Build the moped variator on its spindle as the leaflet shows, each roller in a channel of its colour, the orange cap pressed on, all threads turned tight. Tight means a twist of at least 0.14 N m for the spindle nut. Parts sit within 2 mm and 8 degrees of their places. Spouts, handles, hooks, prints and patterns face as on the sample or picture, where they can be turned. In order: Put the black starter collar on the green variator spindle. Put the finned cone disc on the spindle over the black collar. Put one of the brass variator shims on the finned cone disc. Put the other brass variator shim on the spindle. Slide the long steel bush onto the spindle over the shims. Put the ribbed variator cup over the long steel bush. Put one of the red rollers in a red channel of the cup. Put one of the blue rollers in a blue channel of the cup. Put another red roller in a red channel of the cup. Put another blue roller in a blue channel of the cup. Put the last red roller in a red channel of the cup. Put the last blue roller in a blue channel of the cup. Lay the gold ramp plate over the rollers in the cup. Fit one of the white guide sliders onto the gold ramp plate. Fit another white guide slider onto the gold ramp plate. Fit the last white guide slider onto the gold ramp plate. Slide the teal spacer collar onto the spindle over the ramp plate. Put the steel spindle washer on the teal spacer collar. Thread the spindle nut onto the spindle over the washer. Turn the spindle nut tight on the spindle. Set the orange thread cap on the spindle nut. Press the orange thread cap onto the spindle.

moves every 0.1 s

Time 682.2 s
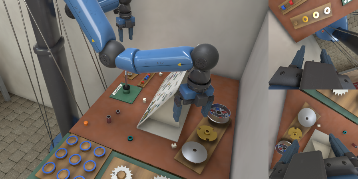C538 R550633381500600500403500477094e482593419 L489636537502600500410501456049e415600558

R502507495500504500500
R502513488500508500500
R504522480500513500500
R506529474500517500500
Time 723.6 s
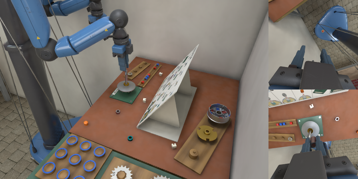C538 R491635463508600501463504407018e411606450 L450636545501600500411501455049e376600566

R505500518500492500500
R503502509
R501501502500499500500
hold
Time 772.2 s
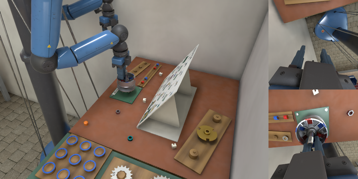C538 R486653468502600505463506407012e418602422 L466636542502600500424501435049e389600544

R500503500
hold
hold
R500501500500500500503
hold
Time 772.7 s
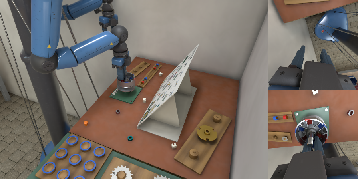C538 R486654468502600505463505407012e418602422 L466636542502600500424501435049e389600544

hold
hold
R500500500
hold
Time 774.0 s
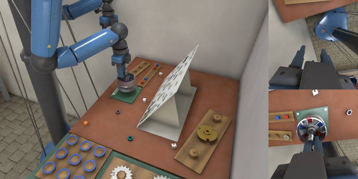C538 R486649468502600505463506407011e418602422 L466636542501600500424501435049e389600544

R491484517498501503500
R491487532499502505500
R502496539501502506500
R517505539503503507500
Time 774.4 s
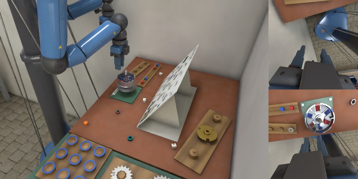C538 R484645480496600504460502408025e429605425 L466635542502600500424501435049e389600544

R531513530503503508500
R540518517503503508500
R541523506503503507500
R539528499503503506500
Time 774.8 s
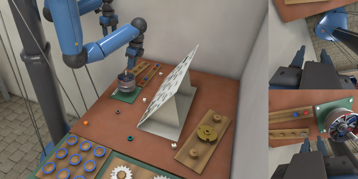C538 R500652489484598509456501410025e444606439 L466636543502600500424501435049e389600544

R534532493503503506500
R528533490502503505500
R519526491501502503500
R511517494501501502500
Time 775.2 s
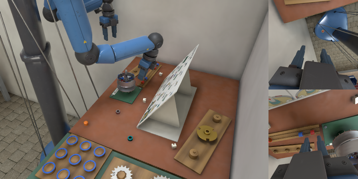C538 R512666486476596513452500412025e454606443 L466636542502600500424501435049e389600544

R505508497
hold
hold
R499503500
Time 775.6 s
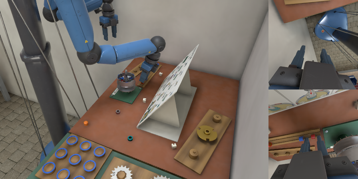C538 R514668485476596513452500412025e455605443 L466636543502600500424501435049e389600544

R500507500
R501509500
R501508500
hold
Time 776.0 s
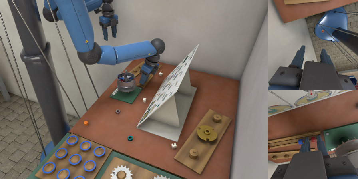C538 R514671485476596513452500412025e456605444 L466636543501600500424501435049e389600544

R499501500
R499500500500500500497
hold
hold
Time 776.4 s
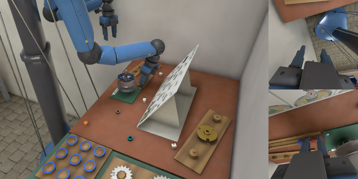C538 R513672485476596513452500412025e456605444 L466636542502600500424501435049e389600544

hold
R500500500500500500497
hold
R500500499500500500497
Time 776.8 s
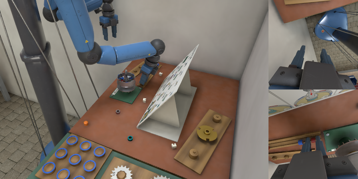C538 R514672485476596513452500412019e456605444 L466636543501600500424501435049e389600544

hold
R500500500500500500497
hold
R500499500500500500497
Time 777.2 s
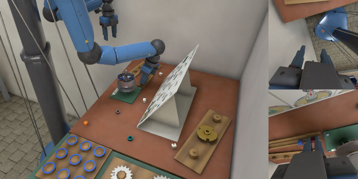C538 R514672485476596513452500412012e456605444 L466636543501600500424501435049e389600544

hold
R500500500
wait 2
R500493500500500500497
R499485499
R498477497500499498500
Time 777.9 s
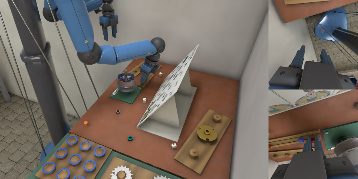C538 R514669485476596513452500412012e455605443 L466636543501600500424501435049e389600544

R496470493499498497500
R493464487498498495500
R490462481498497492500
R488463476497496490500
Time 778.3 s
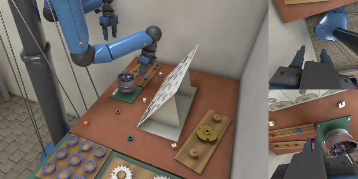C538 R511654479484598511455502411012e448606440 L466636543501600500424501435049e389600544

R485468473497496490500
R481481470496496491500
R478494469495496492500
R482502477497497494500
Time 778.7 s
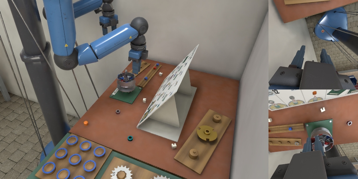C538 R503645466498600504461503408012e433606433 L466636543501600500424501435049e389600544

R489505486498498496500
R496504494
R499502499
hold
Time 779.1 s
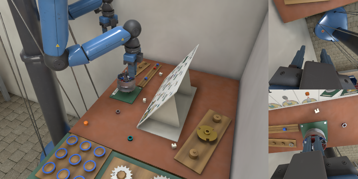C538 R500646463501600503463503407012e427605431 L466636542502600500424501435049e389600544

hold
R496504501501501500500
R492508502502502500500
R492509502502502499500
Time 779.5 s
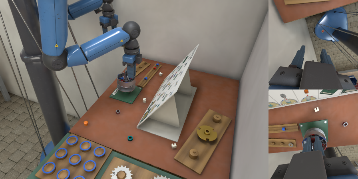C538 R498648463501600504461504408012e425605430 L466636543501600500424501435049e389600544

R495509502
R497508502
R500506501501500500500
R501504501
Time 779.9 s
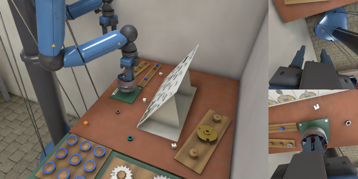C538 R497652464502600505461506408012e423604429 L466636542502600500424501435049e389600544

R501502501500499500500
R501501501500498500500
R501501500500497500500
R500501500500497500500
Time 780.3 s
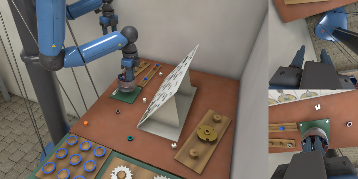C538 R497652464502600506463506407012e423604429 L466636542502600500424501435049e389600544

R500501501500497500500
R500501501500497500500
R500501501500497500500
R500503500
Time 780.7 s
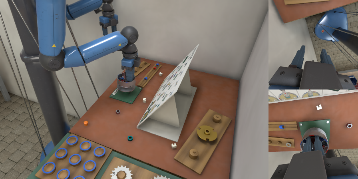C538 R497653465502600506467506406012e423604429 L466636542502600500424501435049e389600544

R500504500
hold
hold
R500500500
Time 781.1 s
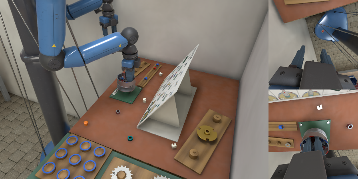C538 R497654465502600506468506406012e423604429 L466636543501600500424501435049e389600544

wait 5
R500500500500500500503
hold
hold
hold
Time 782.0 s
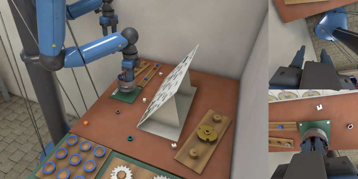C538 R497654465502600506468506406015e423604429 L466636542502600500424501435049e389600544

R500499500
hold
hold
R500500500500500500496
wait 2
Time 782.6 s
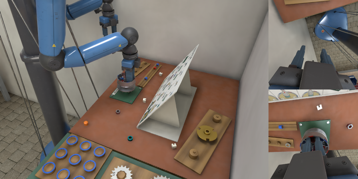C538 R497654465502600506468506406015e423604429 L466636542502600500424501435049e389600544

hold
R500499500500500500497
hold
R500499500
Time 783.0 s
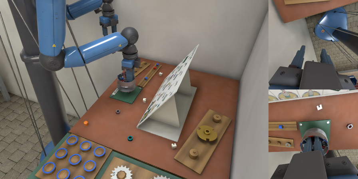C538 R497654465502600506468506406010e423604429 L466636543501600500424501435049e389600544

R500495500
R500489500
R502485499499500500503
R507484500498500501514
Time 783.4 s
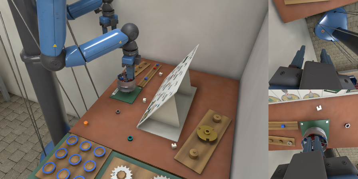C538 R498649464502600505468505405010e424604429 L466636542502600500424501435049e389600544

R517487508498501501500
R527493519497503501500
R530503529498504501500
R528514535499505501500
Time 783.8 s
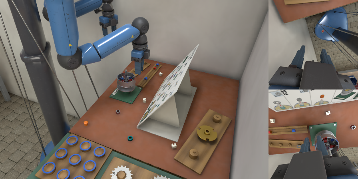C538 R509648474500600501463501407024e438606435 L466636542502600500424501435049e389600544

R523524536499505500500
R517530535500505500500
R512534532500505500500
R509534528500505500500
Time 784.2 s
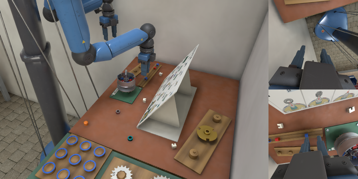C538 R517661489500600500456499410024e450606443 L466636543502600500424501435049e389600544

R506527521
R504517514500502499500
R502508507
hold
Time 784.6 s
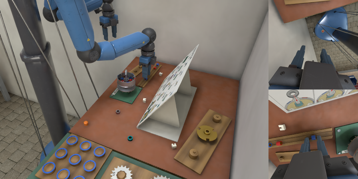C538 R518668494500600499454499411024e454605446 L466636543501600500424501435049e389600544

R499500499501500500500
hold
R500501500
R500504500500501500500
